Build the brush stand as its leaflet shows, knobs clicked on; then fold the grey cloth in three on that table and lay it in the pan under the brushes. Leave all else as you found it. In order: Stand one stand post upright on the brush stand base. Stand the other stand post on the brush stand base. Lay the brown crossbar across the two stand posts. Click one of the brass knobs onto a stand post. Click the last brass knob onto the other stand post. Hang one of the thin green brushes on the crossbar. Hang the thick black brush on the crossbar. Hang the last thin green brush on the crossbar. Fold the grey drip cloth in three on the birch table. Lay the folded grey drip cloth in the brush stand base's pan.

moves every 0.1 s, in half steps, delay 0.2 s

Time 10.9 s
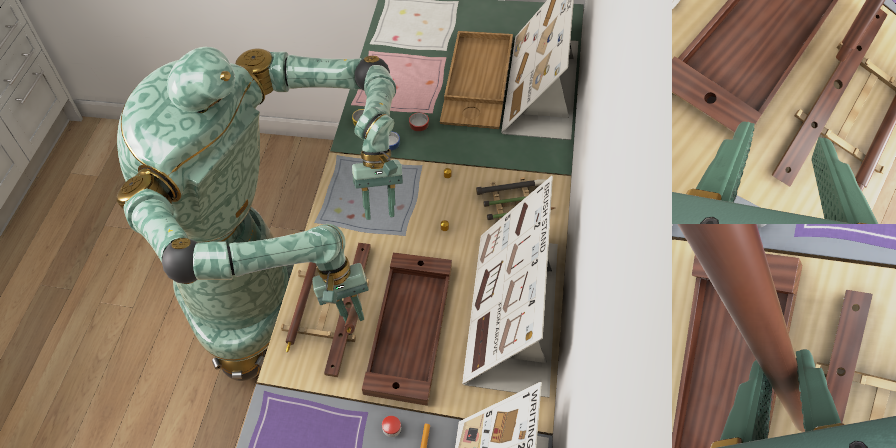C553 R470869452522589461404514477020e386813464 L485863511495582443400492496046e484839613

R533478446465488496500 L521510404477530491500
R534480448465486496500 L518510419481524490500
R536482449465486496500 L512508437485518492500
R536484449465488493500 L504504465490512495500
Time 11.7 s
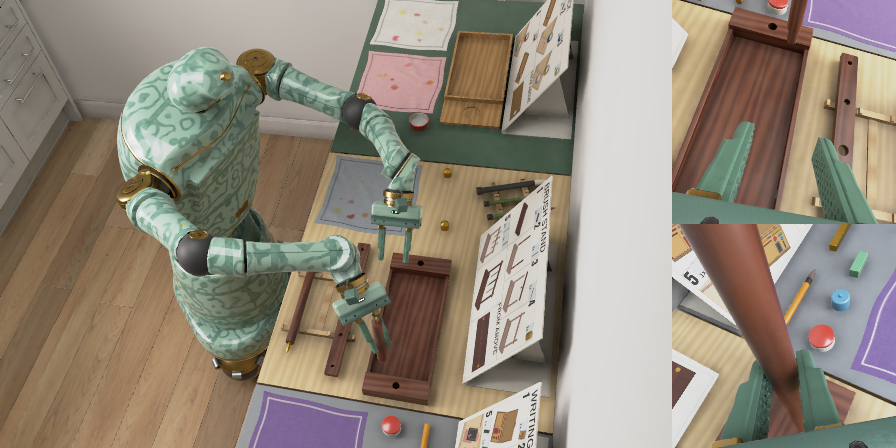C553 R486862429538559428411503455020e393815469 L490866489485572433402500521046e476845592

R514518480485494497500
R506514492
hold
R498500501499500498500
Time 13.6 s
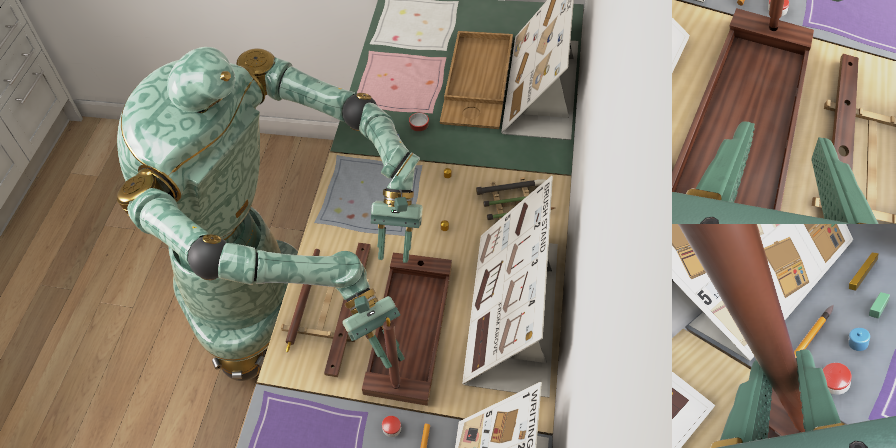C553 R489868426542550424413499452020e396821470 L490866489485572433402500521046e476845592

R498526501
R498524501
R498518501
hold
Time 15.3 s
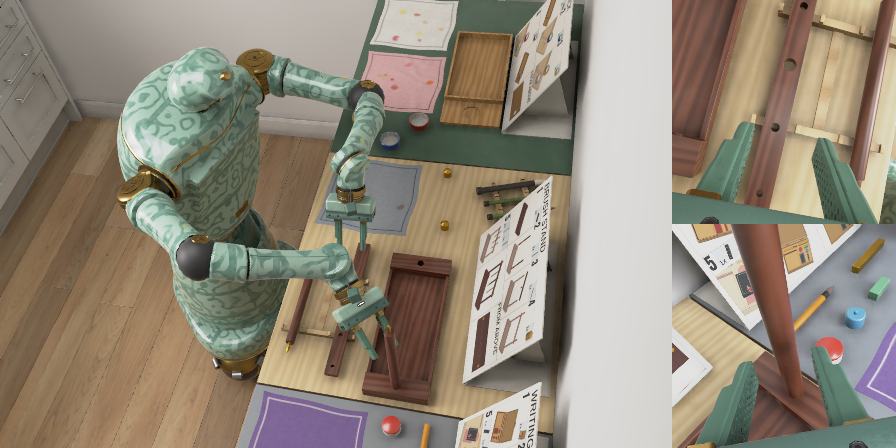C553 R483870436546556431420492441042e388815465 L460878511492592462402501522046e480840602

R461520504507472520500 L421528559529502494500
R457524502507472520500 L439522546525502495500
R459524498505478519500 L465512527
R467518499504484515500
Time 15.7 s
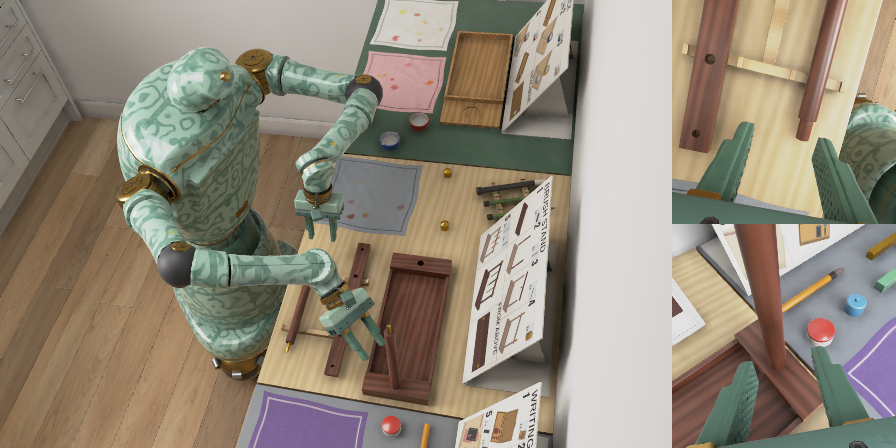C553 R475874437550567445437484424042e378815460 L442885525497599484403501523046e479834598

R482510500502490509500
hold
hold
hold
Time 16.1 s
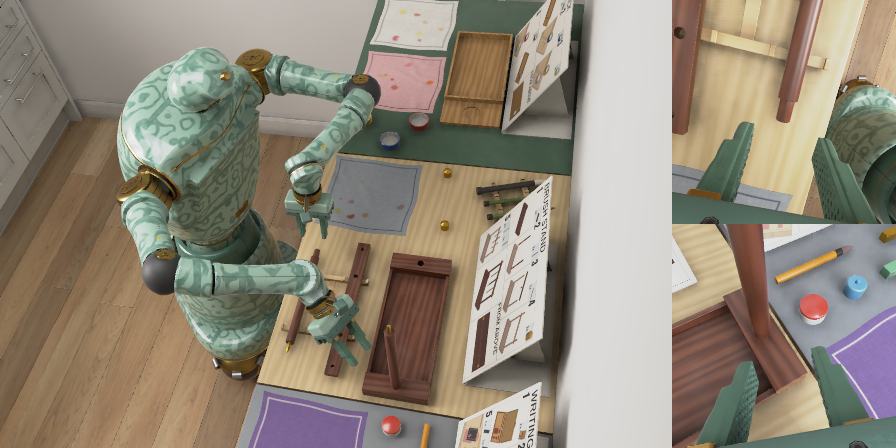C553 R470877436549571450445481419042e374815458 L441886527497599486403500523046e478833597

L492508478
L486518449
L480528423
L476536410
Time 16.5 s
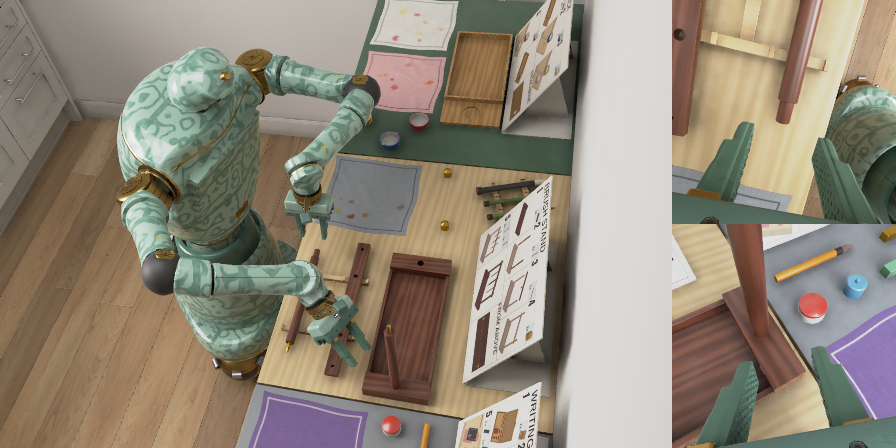C553 R470877436549571450445481419042e374815458 L440887523496599486403500524046e476835593

L474540404500500500500
L475544408
L479552426
L486558449
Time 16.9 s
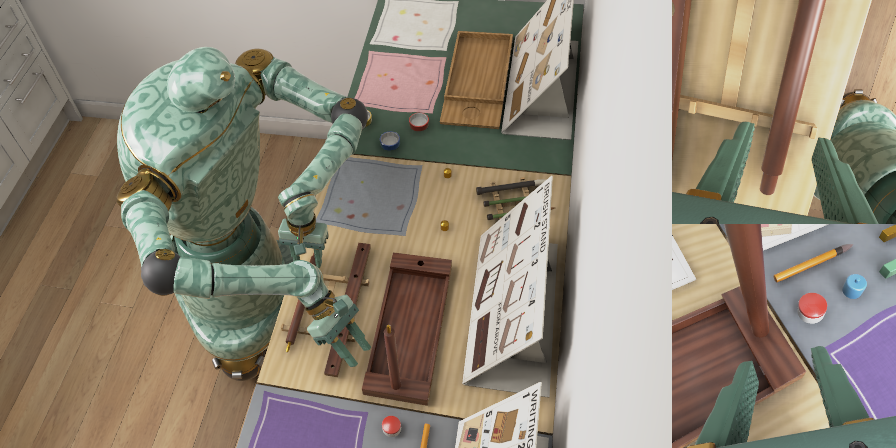C553 R470877436549571450445481419042e374815458 L435894505496599488403499524046e464841576

L494550474
L498536491
L502518499
hold
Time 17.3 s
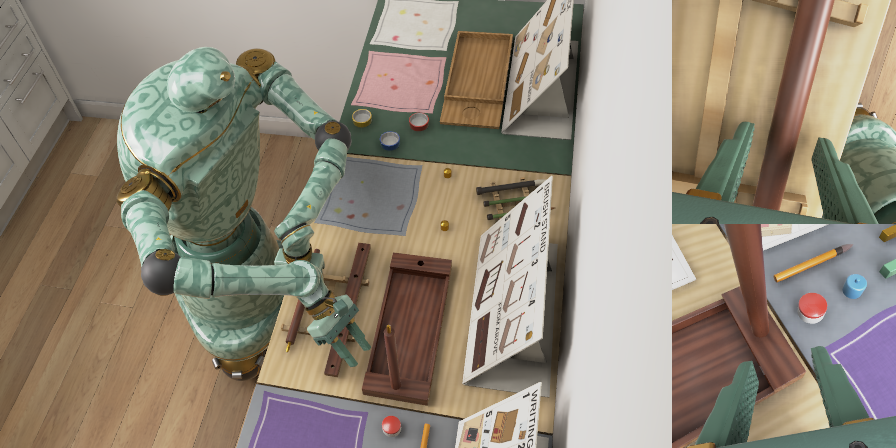C553 R470877436549571450445481419042e374815458 L432906495496599487403500524046e458848571

hold
L498498501500500500460
L498500501500500500460
L498500501500500500460
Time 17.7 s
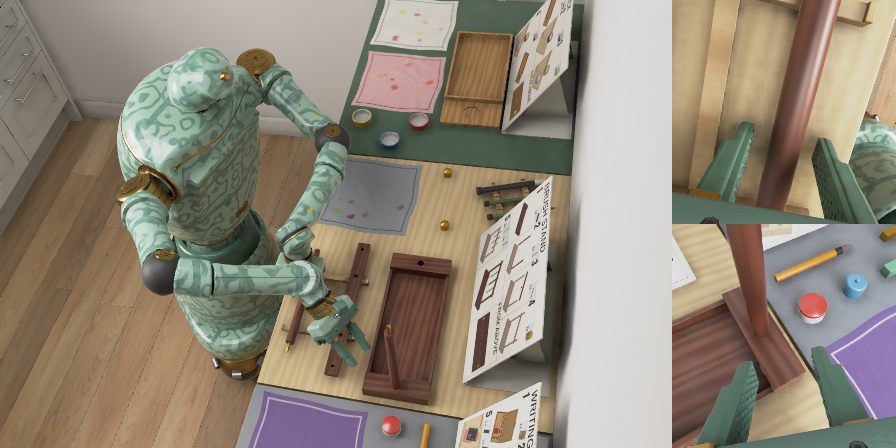C553 R470877436549571450445481419042e374815458 L432907495497599487403500524046e458848571

hold
hold
hold
R497480518502492499500 L503478503
R494460539504482499500 L512456508
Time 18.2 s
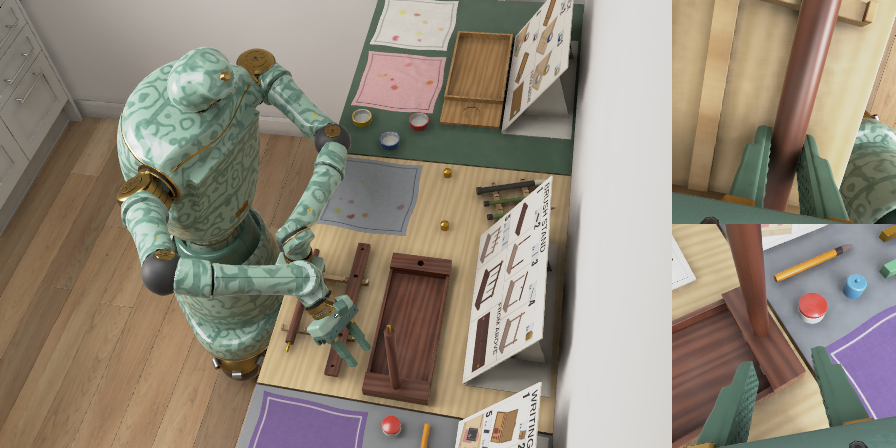C553 R470877436549571450445481419042e374815458 L432907495497599487403500524020e458848571

R489438562506474498500 L541442521
R485432578506472498500 L568444531
R483430585507470499500 L587448532494500502500
R478432586507472499500 L593452526487500503500
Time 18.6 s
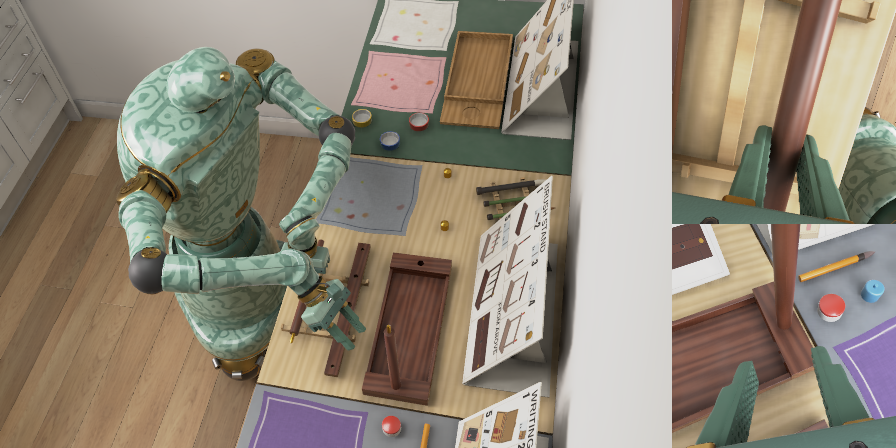C553 R468866448557572461459484410042e367810457 L440897499497599486403500524020e463843576

R475434589507474499500 L595452517480500504500
R474438590507474499500 L593450511474500506500
R472442594507474499500 L592450506470500507500
R469450597506474500500 L589452506467500507500
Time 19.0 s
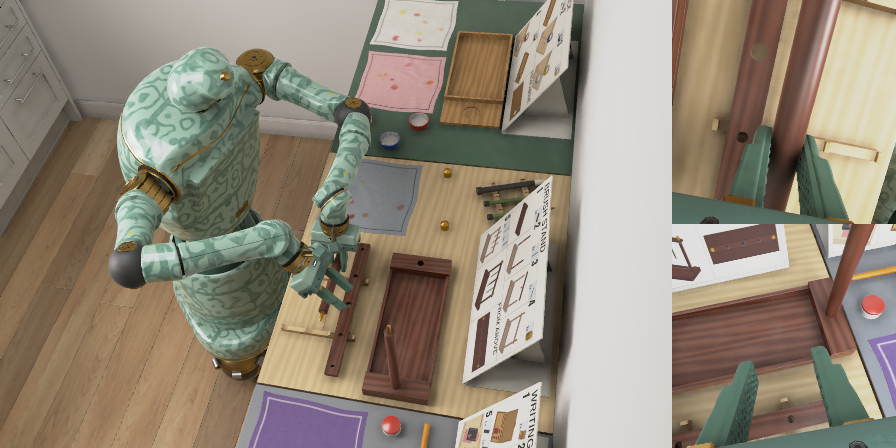C553 R463853466564573477477489403042e359804458 L460887503493596473403500524020e474842589

R465460598507474499500e474480506 L582454504465500508500
R462476600507470499500 L575456505464500510500
R459506600507468499500 L568460503462500508500
R460536592509466498500 L561464501462500508500
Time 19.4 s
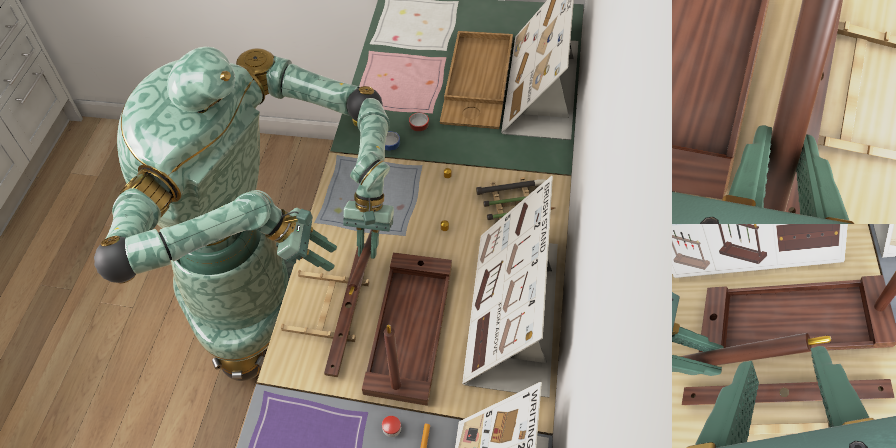C553 R456844486568573493497493400042e353801459 L478877503487586451403499525020e480846601

R463566571509468498500 L554468502464500510500
R467582551507472499500 L549470503464500510500
R474582535506478500500 L545474504464500510500
R482566523504486499500 L541476505464500510500
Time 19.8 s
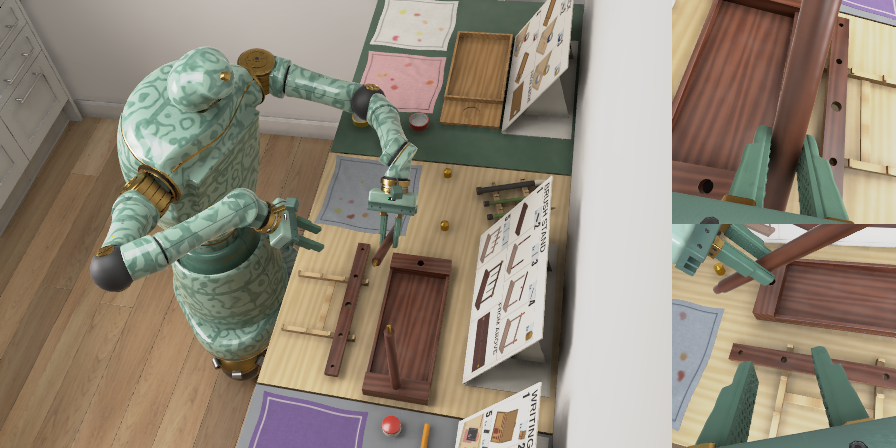C553 R448857501568572511519498402042e351808455 L490870504481569430403499525020e481853609

R491536511503492500500 L538478505464500510500
R495512504 L532478504462500508500
L528482505462500508500
L525484505464500510500
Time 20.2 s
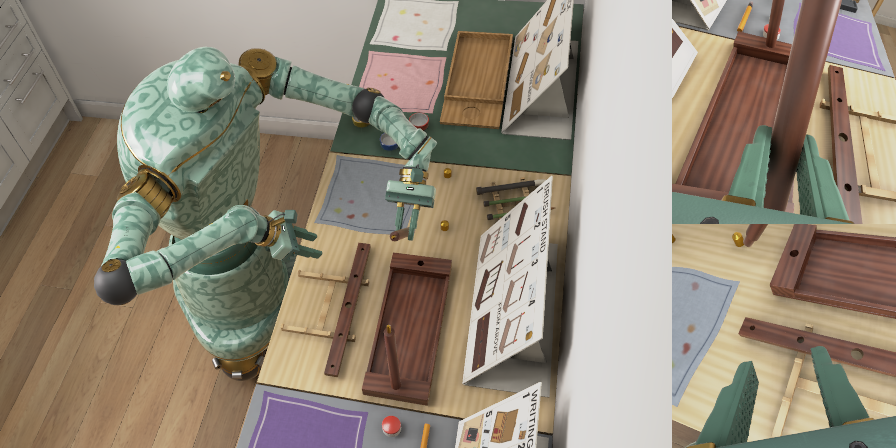C553 R446866504567572518525500403042e351813453 L499865504476543413403499526020e480862613

L522486505464502510500
L519488504464502510500
L514490504464500510500
L511490504464500510500
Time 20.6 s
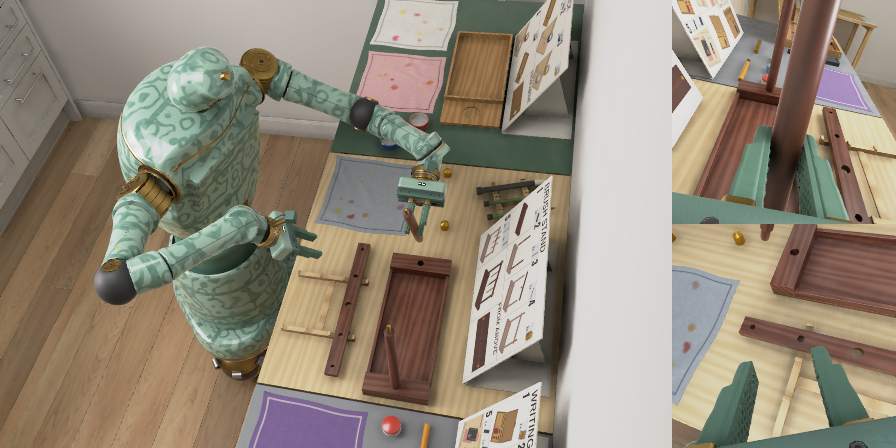C553 R446866504567572518525500403042e351813453 L504863505473521406404499527020e477870613

L508492504464500510500
L504496502465500508500
L501504502474500506500
L500508503484500506500
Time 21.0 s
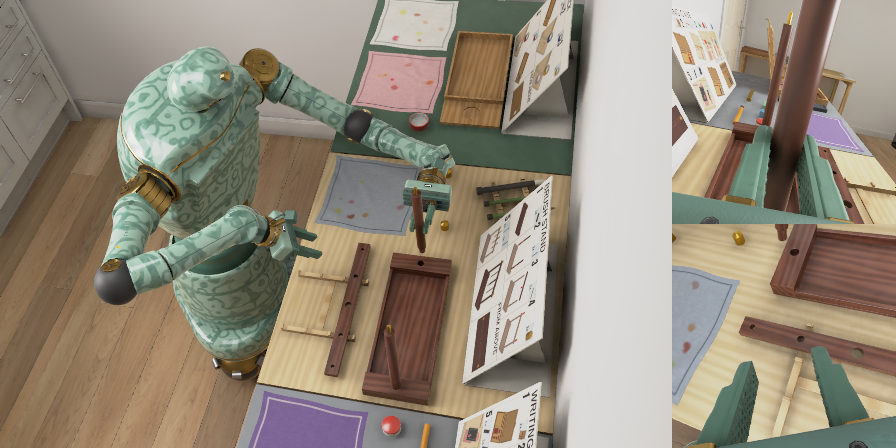C553 R446866504567572518525500403042e351813453 L506861506473491404404500528020e471879609

hold
L498500501497500500500
hold
hold
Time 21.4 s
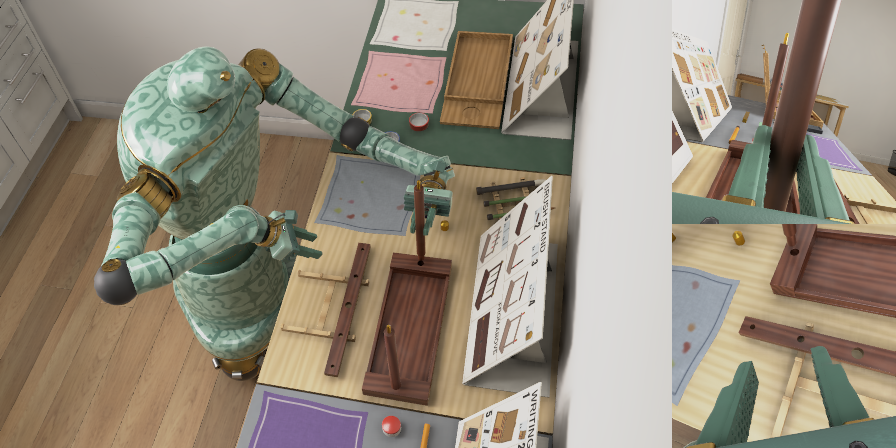C553 R446866504567572518525500403042e351813453 L506862506473486405404500528020e469881608

L499506498
L496512498
L496516498
L497518500
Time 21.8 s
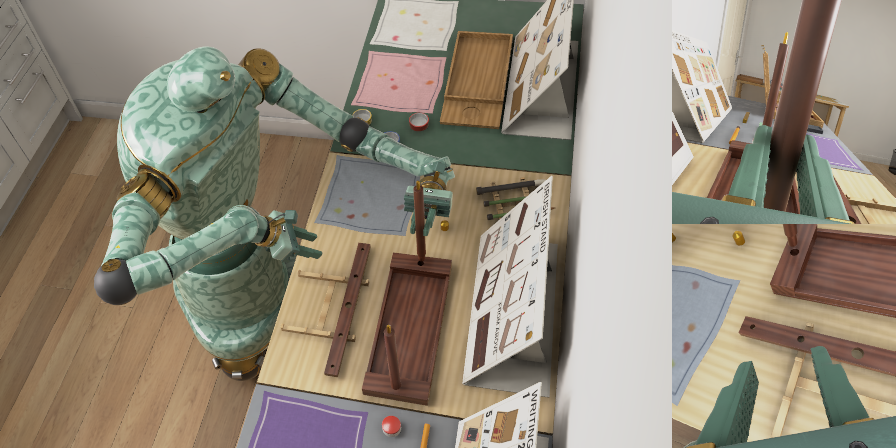C553 R446866504567572518525500403042e351813453 L506864506473486405404500528020e469881607

L497518500
L497516500
L499518498
L500526500
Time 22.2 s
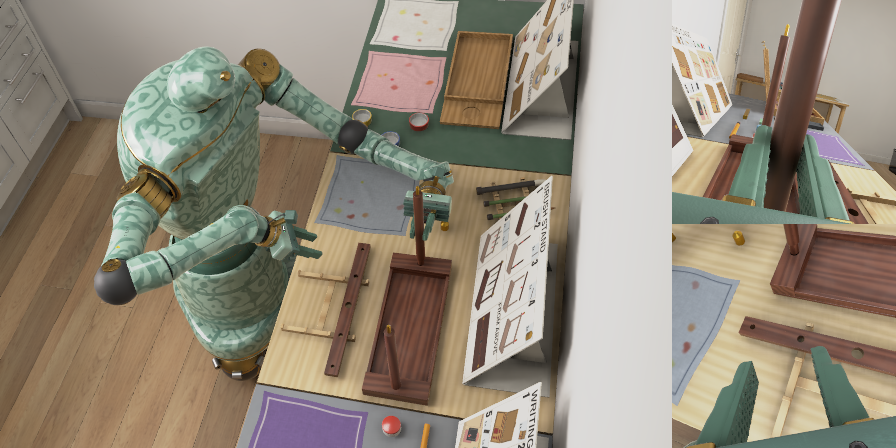C553 R446866504567572518525500403042e351813453 L505868506473486405404500528020e467883607

L500526500
L498522501
L498512501
hold
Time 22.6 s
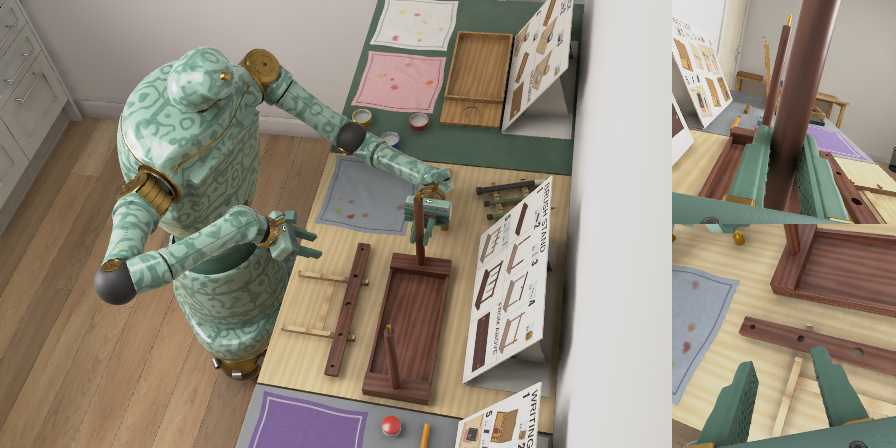C553 R446866504567572518525500403042e351813453 L505873505473486405404500528020e466884606

hold
R497502497503508503500 L500502500502500499522
R492506494508516506503 L503502503
R489508491512524511500 L518504521
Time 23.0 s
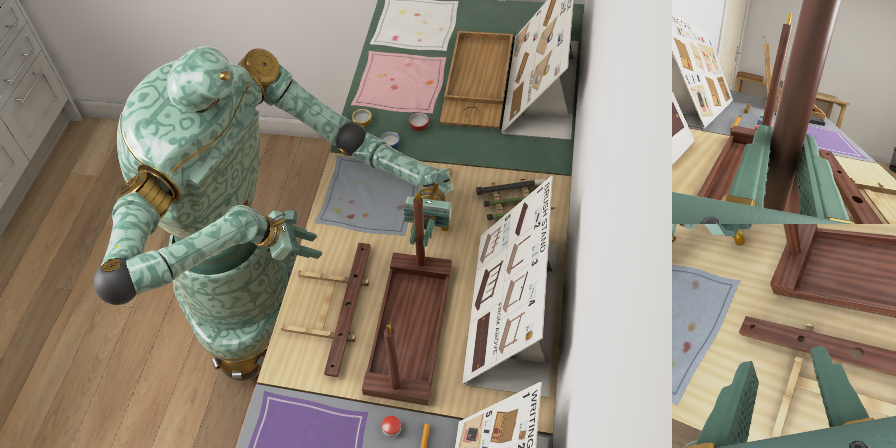C553 R446866504567573517524501403042e351813453 L505873505473486405404500528020e466883606

R488510489514530514500e503490503 L536508543504500499500
R488510489514532514500 L548514572516500494500e531482552
R488510489514532514500 L543512592527502488500
R485510489514530514500 L525512604532502486500
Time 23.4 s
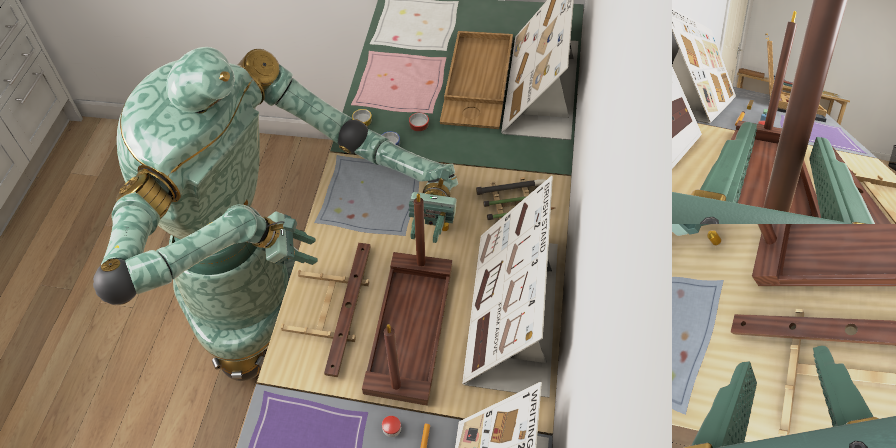C553 R444868501563577511503512401045e351812453 L511875514472491404404500528042e470882611

R485510489514530514504 L509514610535504486500
R485512489516532516500 L499516613537504487500
R485510489514532517500 L496512613535504489500
R485510489513532515500 L492514611537504487500
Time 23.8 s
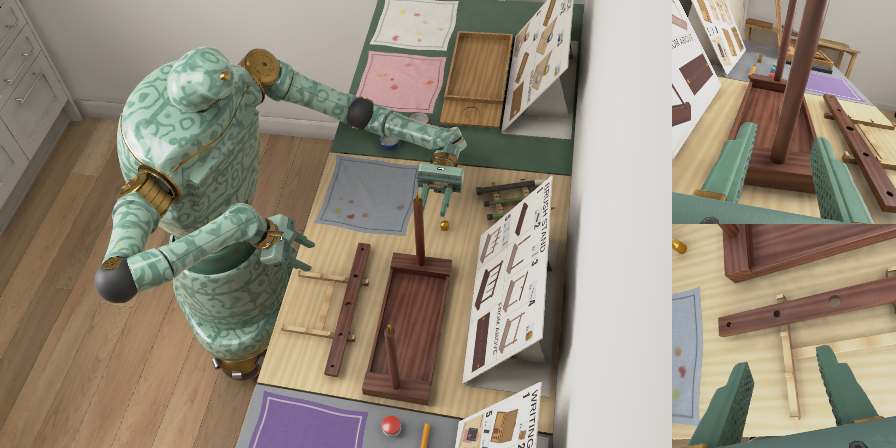C553 R441870499556582506479522405049e352812453 L515878536471517406404502529042e474879632

R485510489514532514504 L490514613537506487500
R485512489514532514500 L489516614537506487500
R485512489514530514500 L488516612537504487500e494456589
R485510492514530514500 L489516611537504487500e492452583
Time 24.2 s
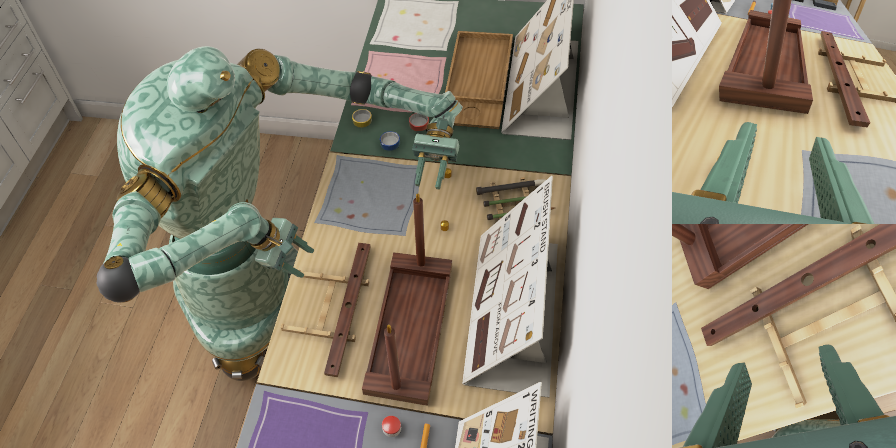C553 R438873496547588502452528417053e353812453 L513882563472547416405502533042e475873652

R484510490514532514503 L488514610537506487500
R485510489514532514500 L488514610537506487500
R485510489516532516500 L488514610537504487500
R485510492516530516500e504498502 L489514611537504487500
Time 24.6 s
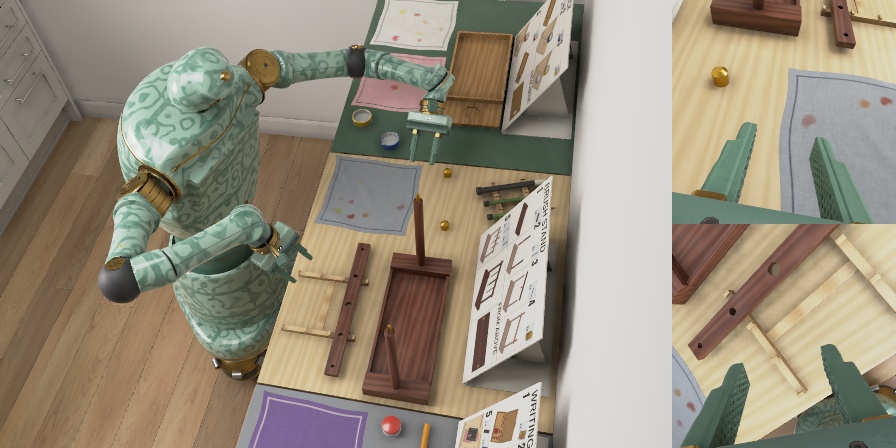C553 R435876494538592502431530434056e353813453 L511885586476569432406502535042e472863668

R485510492513530515500 L491514610537504487500
R485510492513532515500 L492512611535504489500
R485510492514532514500 L493512613535504489500
R487510490514530514500 L494510599532504491500
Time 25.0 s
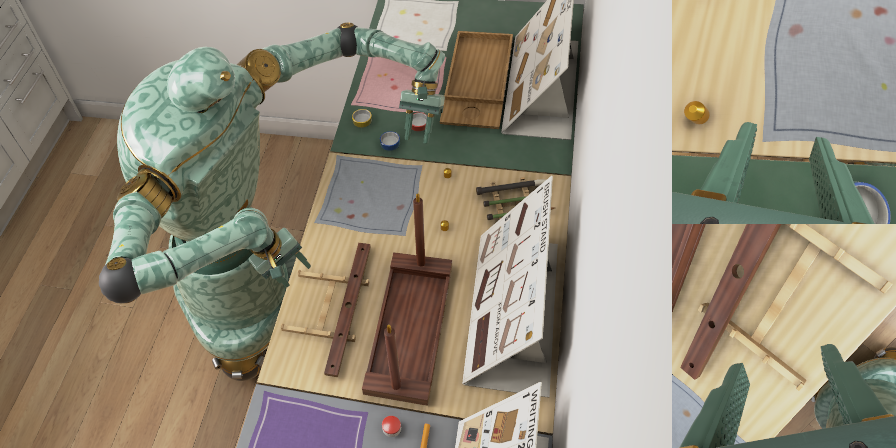C553 R432878492528596505415528455056e354813453 L510888609482586452407502538042e466854681

R484510490514530514500 L496506576525504492500
R485510492514532514500 L498504544515502496500
R485510492514532514500
R485510492514532514500
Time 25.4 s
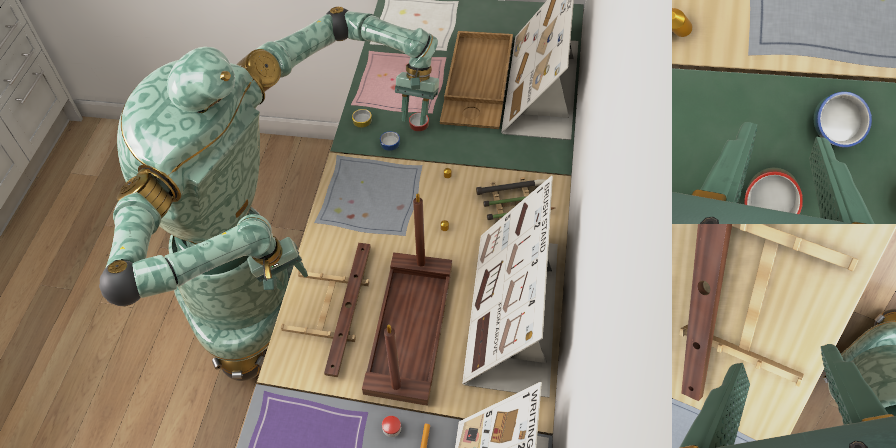C553 R429880490520597510405522479056e353815453 L509889623486593465408500539042e461847687

R485510492514532514500
R486508493514530514500
R486508493514530514500
R485510492514530514500
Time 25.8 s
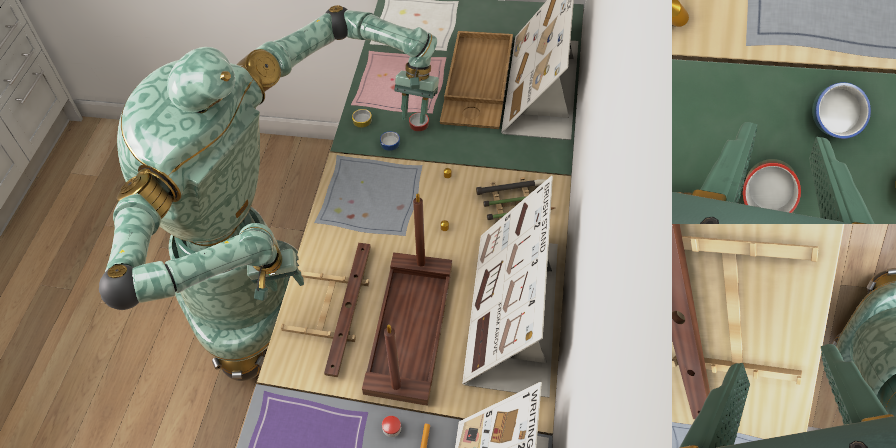C553 R426882489514598515401514500056e352817452 L509889623485593466408500540042e462848687

R487508490514530514500e494504500
R489506493513526512500 L498498501
R492504496509520508500
R494504500504512505500
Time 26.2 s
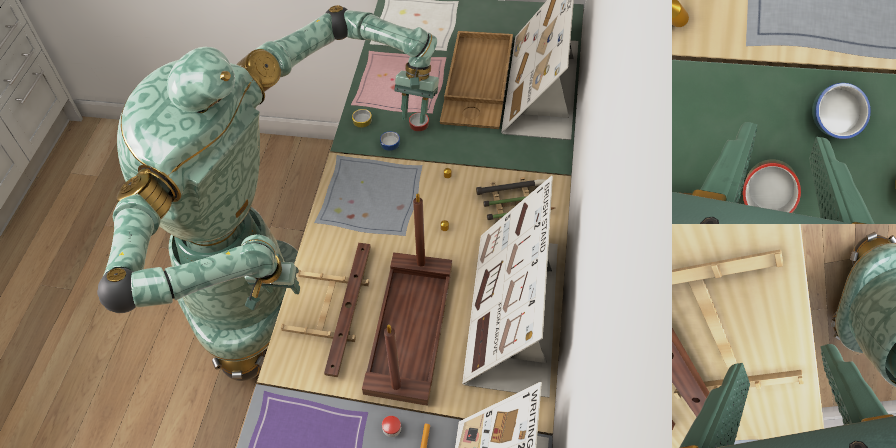C553 R424884487508597523403503523056e351819451 L509889623485593466408500540042e461847687

hold
hold
hold
hold
B503499500
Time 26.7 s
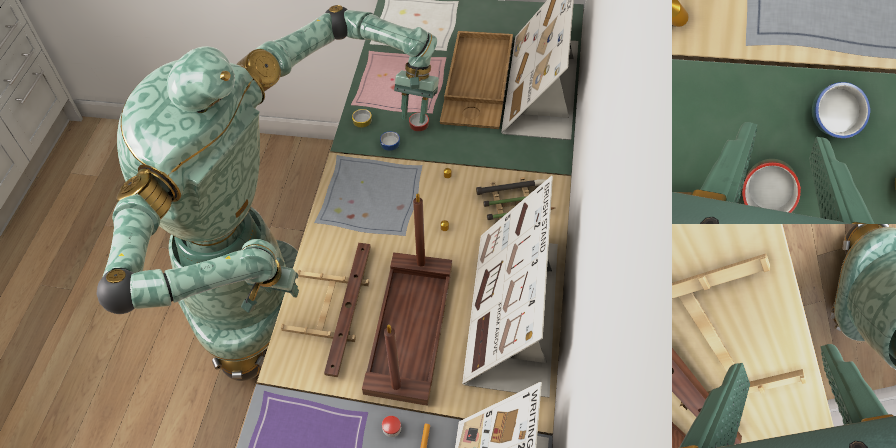C553 R423884487507597524404500528056e350819451 L509889623485593466408500540042e461847687

B506498501
B509496502
B512495502
B515494502
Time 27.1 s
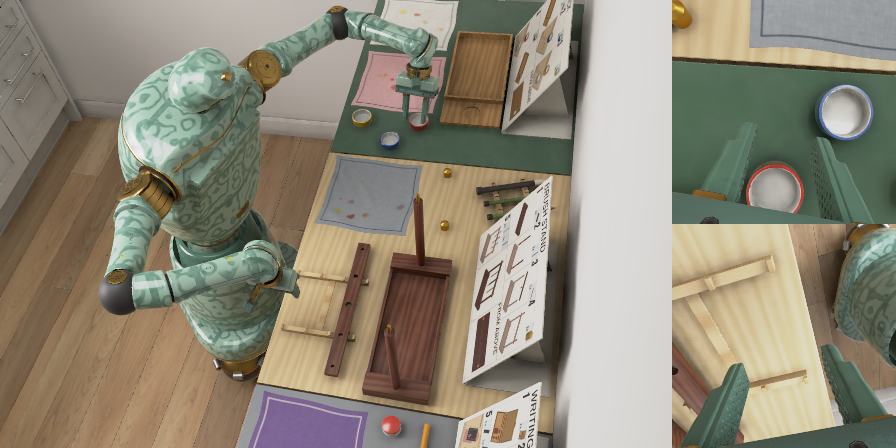C553 R425884485507597524404500527056e352819449 L511889621485593466408500539042e463847685

B518494502
B520493503
B521492503
B523491504
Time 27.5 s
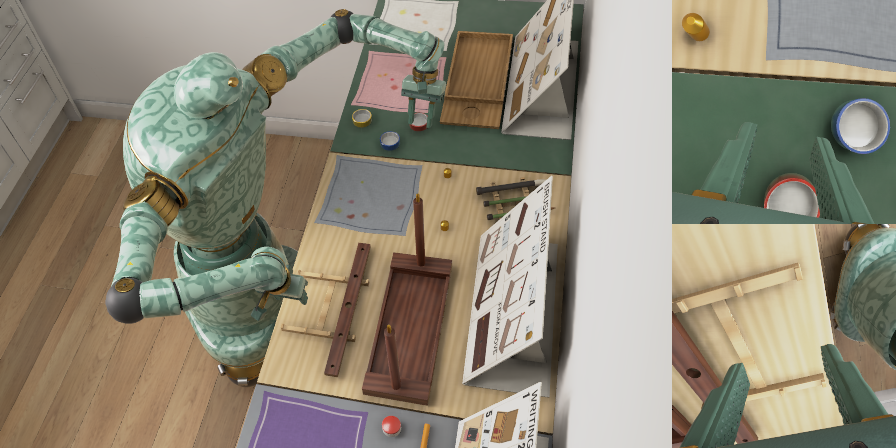C553 R431884480507597524404500527056e358819443 L515889617486593466408500539042e467847680

B524490504
B525490504
B525491503
B525491503
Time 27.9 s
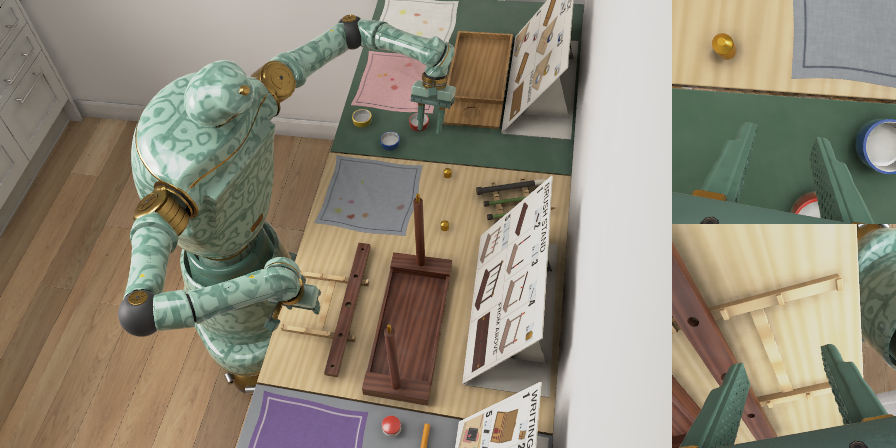C553 R438884472507597525403500526056e366819435 L522889610486593465407500538042e472847673

B524491504
B523491504
B521492503
B520492503
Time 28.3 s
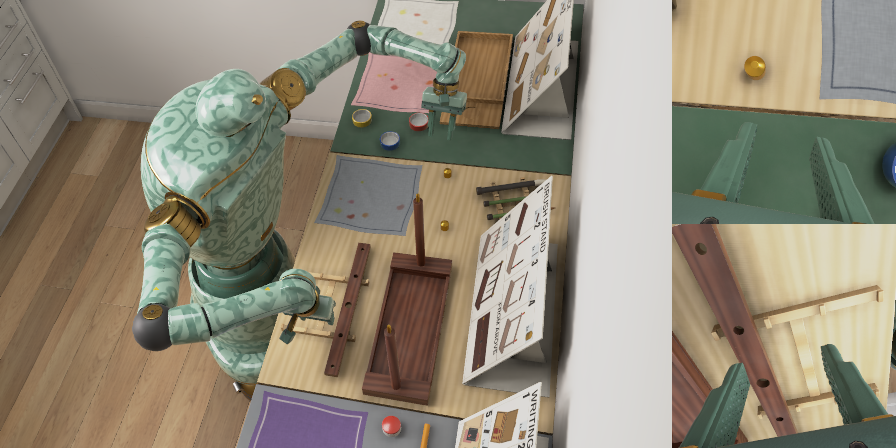C553 R447884463507597525403500525056e375819427 L529889602486593465407500537042e478847666

B518493502
B515494502
B512496502
L498498501 B509497502
